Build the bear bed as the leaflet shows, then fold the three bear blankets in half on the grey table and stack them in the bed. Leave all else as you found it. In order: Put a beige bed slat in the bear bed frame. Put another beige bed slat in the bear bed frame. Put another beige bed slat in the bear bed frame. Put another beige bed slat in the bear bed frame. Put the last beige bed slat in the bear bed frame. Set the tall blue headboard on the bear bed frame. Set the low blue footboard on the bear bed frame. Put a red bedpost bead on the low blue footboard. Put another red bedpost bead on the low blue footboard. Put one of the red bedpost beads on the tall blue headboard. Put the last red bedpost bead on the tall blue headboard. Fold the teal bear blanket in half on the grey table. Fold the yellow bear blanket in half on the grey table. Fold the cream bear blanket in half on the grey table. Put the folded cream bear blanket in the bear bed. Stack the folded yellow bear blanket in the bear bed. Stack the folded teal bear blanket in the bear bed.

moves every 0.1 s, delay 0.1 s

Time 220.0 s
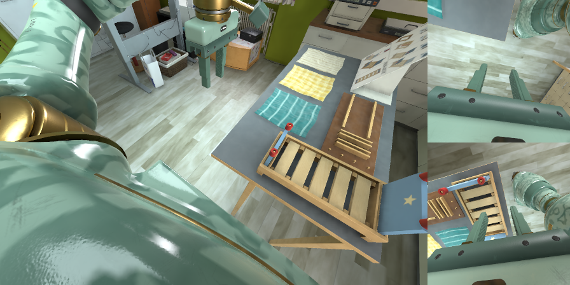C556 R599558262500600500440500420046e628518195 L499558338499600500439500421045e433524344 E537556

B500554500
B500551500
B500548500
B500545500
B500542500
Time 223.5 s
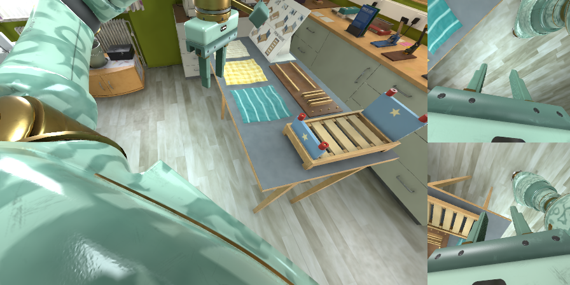C556 R599558262500600500440500420046e628518199 L499558338499600500439500421045e429524342 E537556

B504551418
B503550421
B503547424
B503545427
B503543430
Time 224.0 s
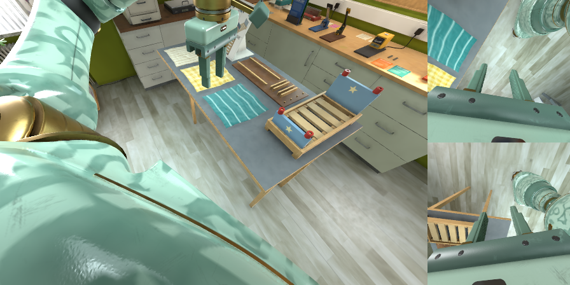C556 R599558262500600500440500420046e625518197 L499558338499600500439500421045e431524346 E537556

B503540435
B502537440
B502534445
B501531451
B501528456
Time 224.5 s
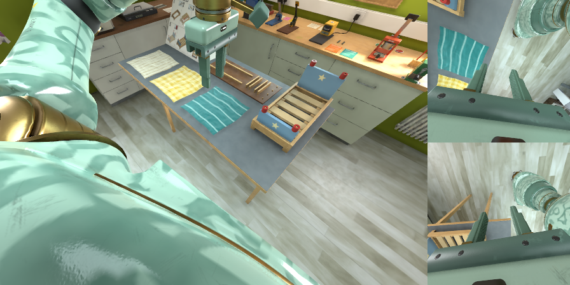C556 R599558262500600500440500420046e627518198 L499558338499600500439500421045e430524344 E537556

B501524462
B501519469
B500515475
B500511481
B500507489
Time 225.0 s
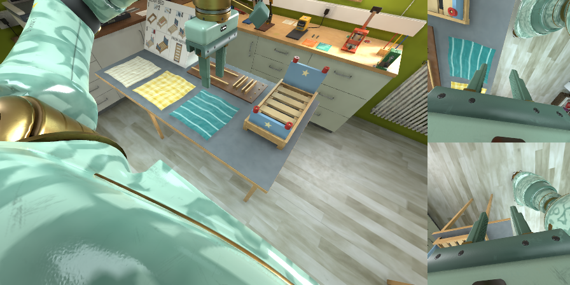C556 R599558262500600500440500420046e625518197 L499558338499600500439500421045e430524346 E537556

B500503496
B500504499
B501510500
B502518500
B503525500
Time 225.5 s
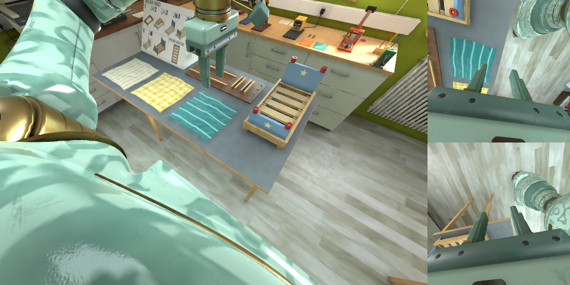C556 R599558263500600500440500420046e625518197 L499558338499600500439500421045e430524346 E537556

R497499502 B504532500
B505539500
B505544499
B505549499
B506554500
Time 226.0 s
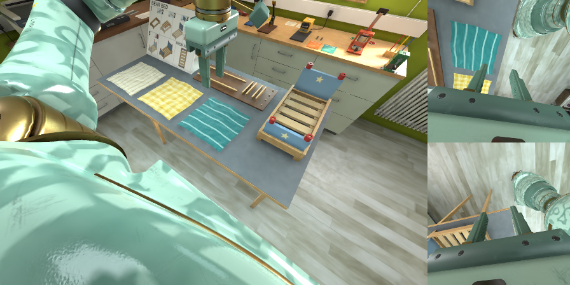C556 R599558262500600500440500420046e627518195 L499558338499600500439500421045e432524344 E537556

B507557500
B507558500
B507560499
B507561499
B507561499
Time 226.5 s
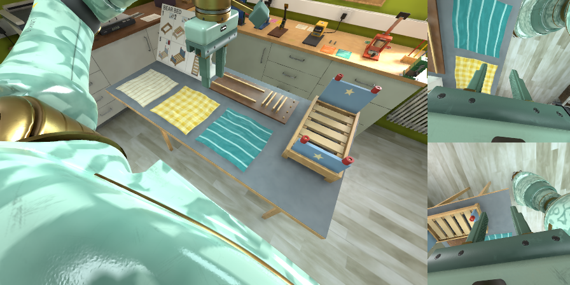C556 R599558262500600500440500420046e627518195 L499558338499600500439500421045e432524344 E537556

B507560500
B506558500
B506555500
B506551500
B505546500
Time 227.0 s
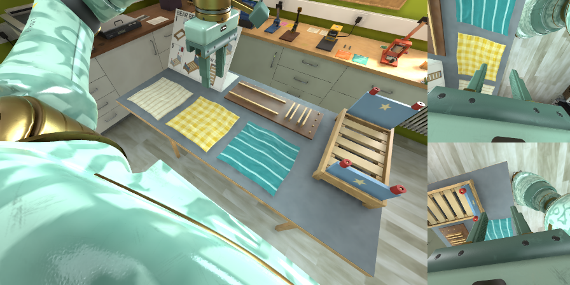C556 R599558262500600500440500420046e627518195 L499558338499600500439500421045e433524344 E537556

B505541499
B504535499
B503528500
B502520500
B502513500
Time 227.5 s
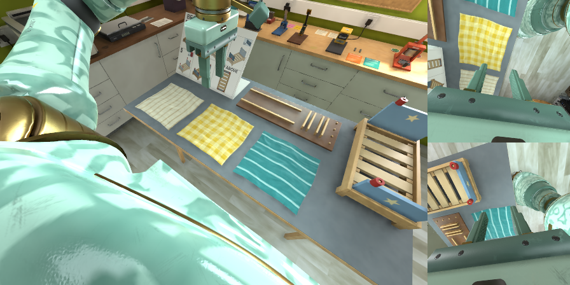C556 R599558262500600499440500420046e626518196 L499558338500600500439500421045e432524345 E537556

B501506500
hold
hold
hold
hold
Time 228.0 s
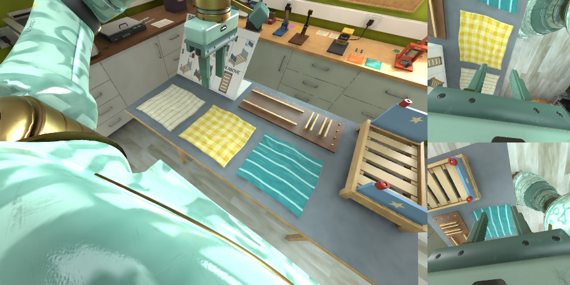C556 R599558262500600500440500420046e625518197 L499558338499600500439500421045e430524346 E537556

hold
hold
hold
R499503503500500500495 L504503500500500500495
R499507508 L508507501
R499513517 L516514502
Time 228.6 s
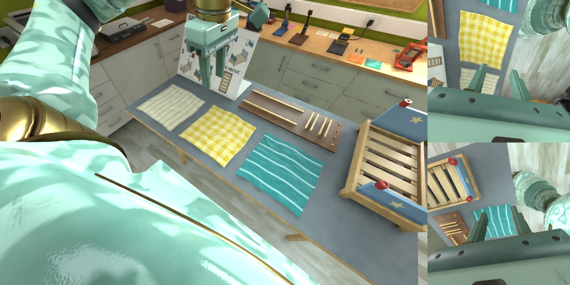C556 R599558263500600500440500420041e625518198 L500558338499600500439500421045e431524346 E537556

R498519524 L524521503
R498525530 L531526503
R498528534 L535529503
R497530535 L536531504
R497530535 L536531504
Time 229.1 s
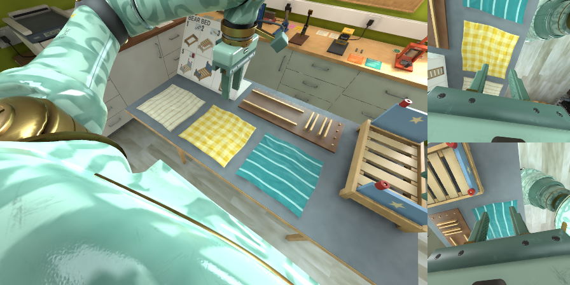C556 R598569276500600499439499420041e625522210 L514570339499600500439499421040e444531349 E537556

R497529536 L536531503
R497529536 L537531503
R497529535 L537531504e533526495
R497529535501501500500 L536531504e534527492
R497530536 L536531503
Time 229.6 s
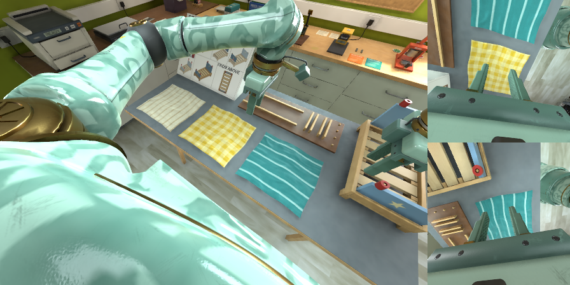C556 R596586296500600499440499420041e621531228 L534587341499600499439499421040e462543349 E537556

R497530535 L536531503
R498533532 L535532504
R499536528502500499500 L534533504
R500540520 L529537504
R501542513 L523540503
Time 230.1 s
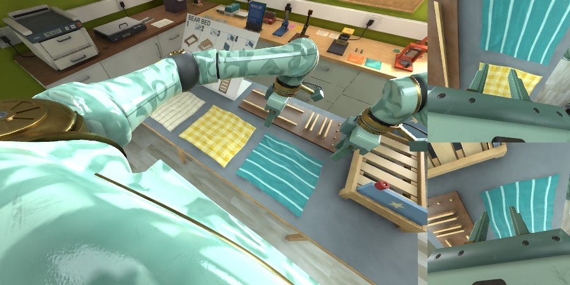C556 R595604314500600499439499421041e613541244 L553604343499600499439499421040e480555342 E537556

R502540508 L515539503
R502535505 L508535503
R502524502 L503525502
R501514501 L502515502
R500506500 L501507501501500500500
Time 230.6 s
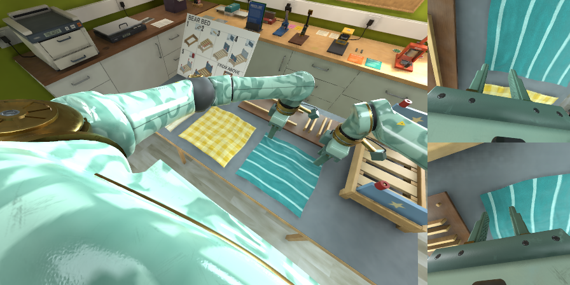C556 R596623318500600500439500421041e607552248 L560623345500600499439499421040e488565334 E537556

R499502500500500500500
hold
hold
R500499499
hold
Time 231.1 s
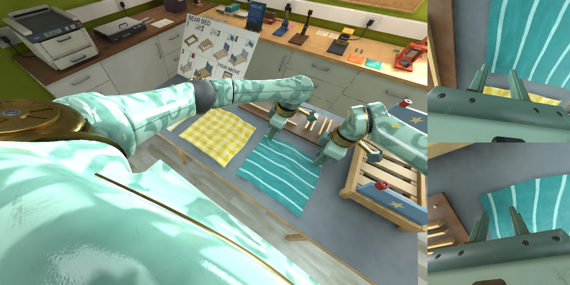C556 R596625318500600500439500421041e607553249 L561625345500600500439500421040e489565334 E537556

R500501500 L500501499
R500504500 L500504499
R500509500 L500509498
R501515500 L501515497
R500516500 L501517497
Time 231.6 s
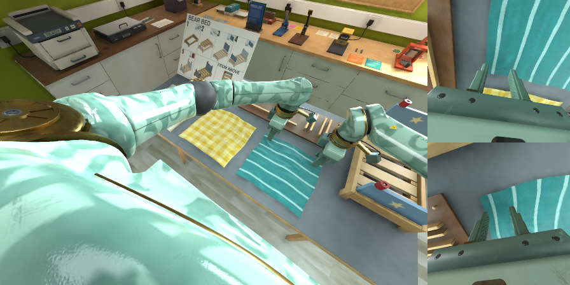C556 R596627318500600500439500421041e606555249 L561627345500600500439500421040e489566333 E537556

R500512500 L501512498
R500506500 L500506499500501499500
hold
hold
hold
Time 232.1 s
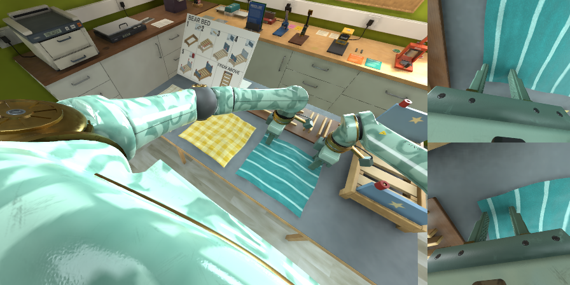C556 R596633319500600500439500421041e604558249 L561633344500600500438500421040e490569331 E537556

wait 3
R499499499
hold
hold
R500499500
hold
hold
R499501500 L500501499
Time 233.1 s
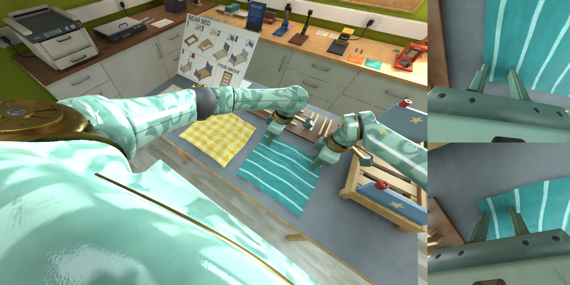C556 R596632318500600500439500421041e605558249 L561633344500600500438500421040e490569331 E537556

R499502500 L500502499
R500502499 L500502500
R500502499 L500502500
R500503499 L500502499
R500503500 L499503499
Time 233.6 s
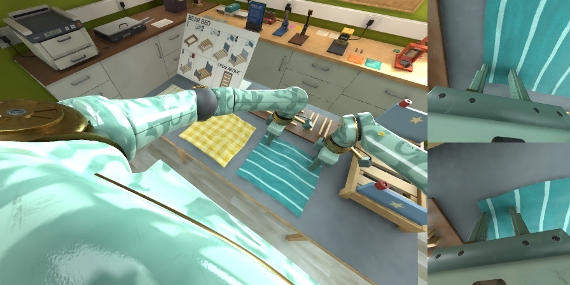C556 R596634318500600500439500421041e604558249 L562634344500600500438500421040e490569331 E537556

R500502500 L499503500
R500502500 L499503501
L500503501
R500503500
hold
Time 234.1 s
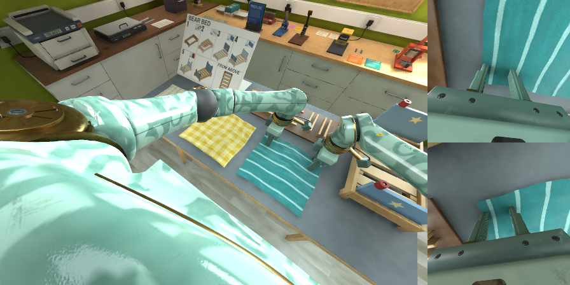C556 R597634319500600500439501421040e604559250 L562635345501600500438501421040e491570331 E537556

hold
R500502500500500500496 L500503500500499501496
hold
R500503500499500501496 L499503500499500500496
L499502500
R499502499500500500496 L499502500500500500496
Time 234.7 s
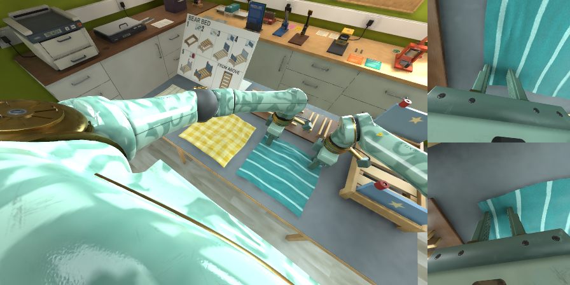C556 R597634319500600500439500421033e604559250 L562635344501600500439501421034e491570331 E537556

L499503500500500501500
R499502498499500501496 L498503499499500501496
R499503499
R499503499499500500496 L498502499500500500496
hold
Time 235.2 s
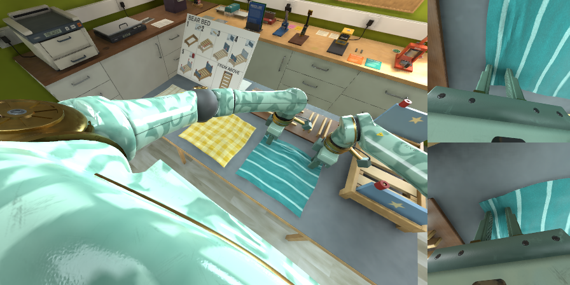C556 R597634319500600501439501421023e604559250 L562635345501600500439501421023e491570330 E537556

R499502498500500500496 L499503499499500501496
L499503499499500501500
R499502498499500501496 L499503499500500501496
R499503498 L498502499
R499503499499500500496 L498502499499500500496
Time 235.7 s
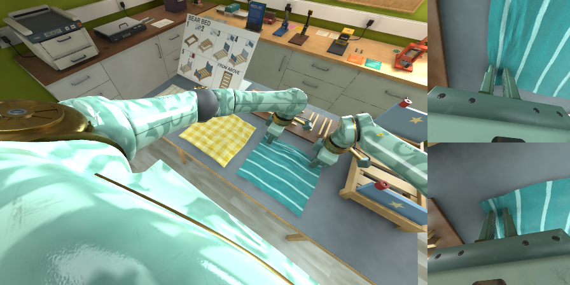C556 R597634319500600501439501421016e604559249 L562635345500600501439501421016e491570330 E537556

hold
R499502498499500501497 L499503499499500501497
hold
R499503498500500500497 L499503499500500500497
hold
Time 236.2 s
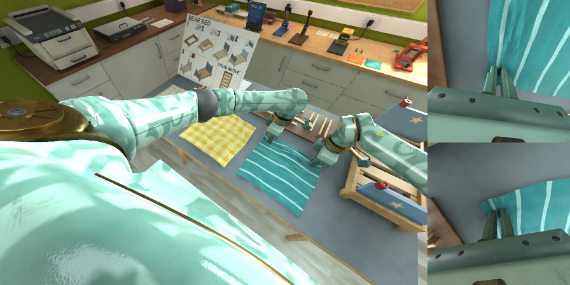C556 R596634319500600500439500421003e604559250 L562635345500600500438500421003e491570330 E537556

R499503498499500500497 L498502498499500500497
L498502498499500501500
L499503499
hold
hold
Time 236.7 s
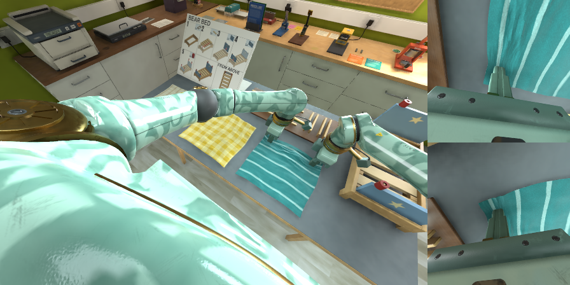C556 R596634319501600500439501421000e604559250 L562635345500600500438501421000e491570330 E537556

hold
L499502499
hold
hold
R499502499 L499503499
hold
hold
R499503499
hold
L499502499
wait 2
R499500498 L499500499
R499497497500500501500 L498496498
R499490497 L497490497
R498483497 L497483497
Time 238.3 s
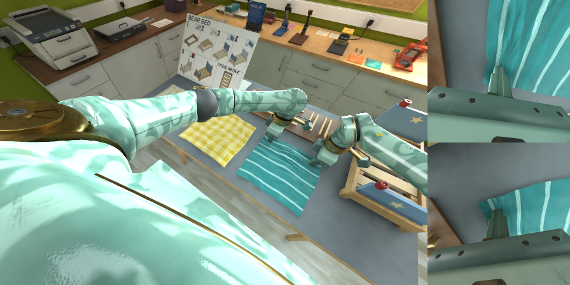C556 R596634318500600500439500421000e604558249 L561634344500600500438500421000e490570331 E537556

R497481497 L498481497
R497482497499500501500 L497482497
R498486498 L498487497
R498492498 L499492499
R499496499 L499496499
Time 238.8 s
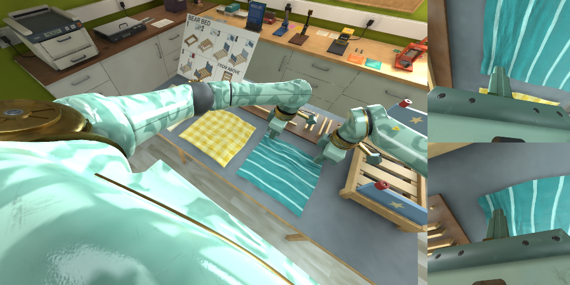C556 R595625317499600500439499421000e607554248 L560626343500600500439500421000e488567334 E537556

hold
hold
L500500500
R500500499500500500540 L500500500500500500540
R501501500500500500540 L499501499500500500540
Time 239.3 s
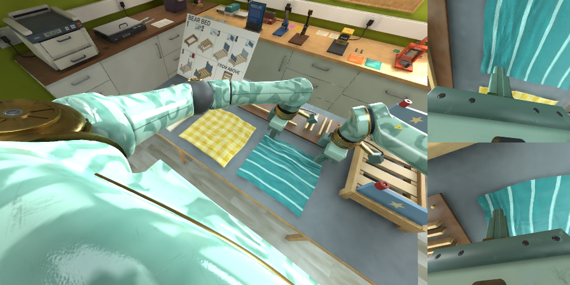C556 R595624317499600500439499421000e608553247 L560625343500600500439500421000e487566334 E537556

R501503501500500500540 L499503498500500500540
R502506503500500499528 L498506497500500500535
R503508505 L498508497
R503509505 L497510497
R502510503 L498511497
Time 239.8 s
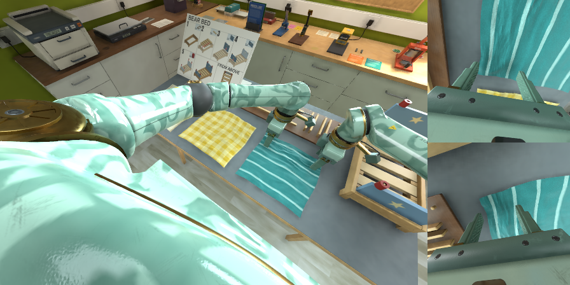C556 R596627319500600499439499421065e606554249 L559628342500600500439500421075e487568334 E537556

R501511502 L499511498
R501511501501500499500 L499510499
R500508500 L499507499
R500504499 L500505499
R500502500
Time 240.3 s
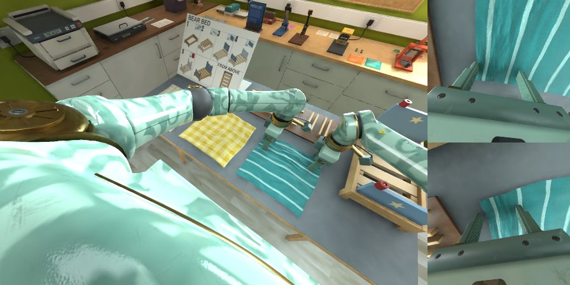C556 R597633319501600500439500421065e604558250 L559633341500600500439500421075e487570332 E537556

hold
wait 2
L499500500
R500501499 L499502500
R500503499 L500503499
R499503500 L500503499
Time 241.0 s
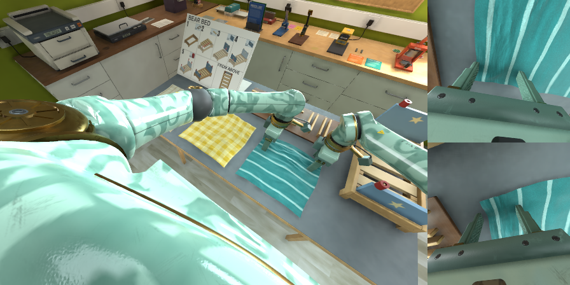C556 R597633319501600500439500421065e604558250 L559634341500600500438500421075e487571332 E537556

R499503500 L500503499
R500503500 L499503500
R500503499
R500504499 L500503500
hold
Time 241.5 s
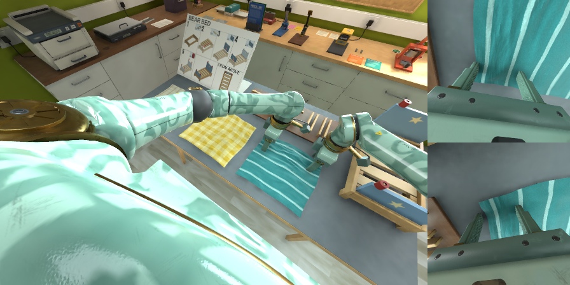C556 R597635320500600500439500421065e603559251 L559635341501600500439501421075e487571332 E537556

hold
R500503500500500500497 L499503500499499501497
hold
L499503499499500501497
R501503500500500499497
L499503499499500501497
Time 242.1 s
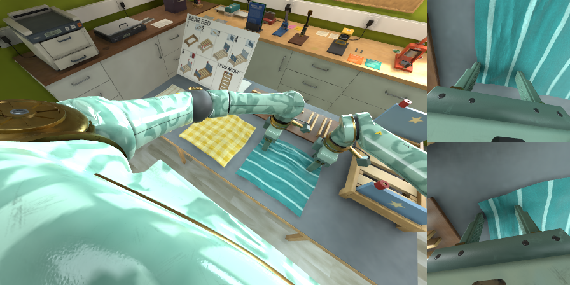C556 R597635320500600500439499421062e603559251 L559635341501600500439501421070e487571332 E537556

R501503501501500499497
L499503499499500501497
R501503501501500499497
L499503499499500501497
R502502501501500499497
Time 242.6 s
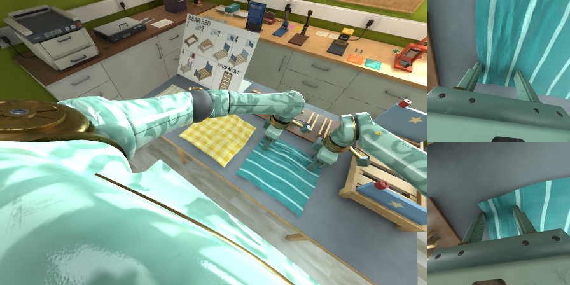C556 R597635319500600499439499421054e603559251 L559635341501600500439501421063e487571332 E537556

L499503499499500501497
R502503502501501499497
L499504498499500501497
R502503501501500499497
L499503499499500501497
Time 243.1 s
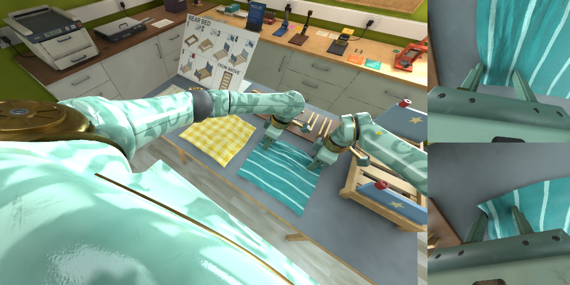C556 R597635319500600499438499421050e603559251 L559635342501600500439501421058e487571332 E537556

R502503501501500499497
L499504499499500501497
R502502502501500499497
L499503499499500501497
R502503501501500499497
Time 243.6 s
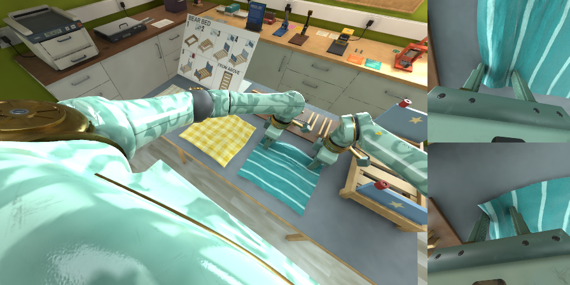C556 R597634319500600499439499421043e603559251 L559635341501600500439501421053e488571332 E537556

L499503498499500501497
R502503501501501499497
L499504498499501501497
R502503501500500499497 L499504499
L499504499499500500497
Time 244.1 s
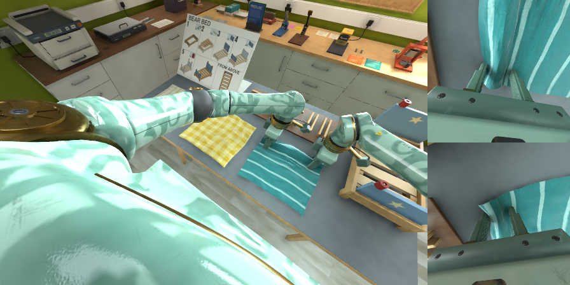C556 R597634319500600500438500421038e603559251 L559635341500600501439501421046e488571332 E537556

R502503501501500499497
L499503498499500501497
R502503502501500499497
L499503499499500501497
R502502501501500499497 L499504499
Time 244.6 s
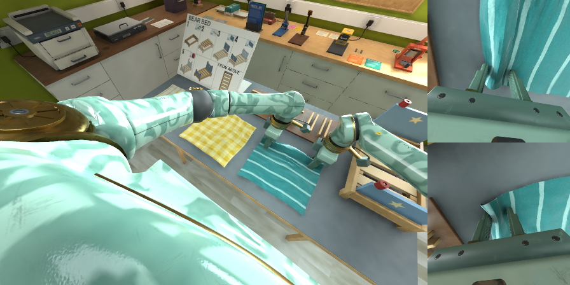C556 R596634319500600499439499421031e603559251 L559635341501600500439501421041e487571332 E537556

R502503501 L499504499499500501497
R502503501500500500497 L499503499
L499503499499500501497
R502503501501500499497 L499504499
L499504499499500501497
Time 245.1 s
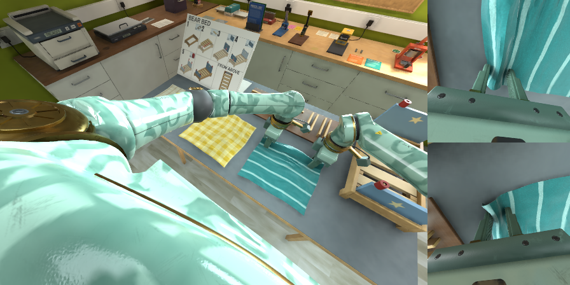C556 R597635319499600499439499421026e603559251 L559635341500600500439500421034e487571332 E537556

R502503501501500499497
L499503499499500501497
R502503501500501499497
L499504499499500500497
R502502501501500499497
